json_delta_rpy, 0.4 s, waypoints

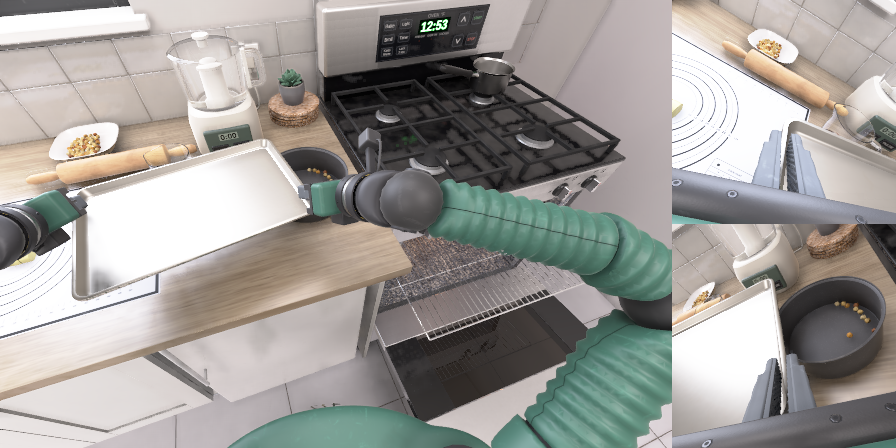R 527 -1 1059, 70 46 -55, 38 -89 -26, 9. L 528 418 1066, 82 22 -54, 39 -89 22, 9. Base. Camera 109 -6 1453, 64 -7 -76, -11 -99 0

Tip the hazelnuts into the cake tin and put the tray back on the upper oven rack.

{"right": {"position": {"x": -0.3, "y": 0.3, "z": 2.4}, "rotation": {"roll": -1.3, "pitch": -1.4, "yaw": 0.0}, "grip": 0.00}, "left": {"position": {"x": -1.3, "y": 0.3, "z": -5.6}, "rotation": {"roll": -0.5, "pitch": 0.4, "yaw": 0.0}, "grip": 0.00}}
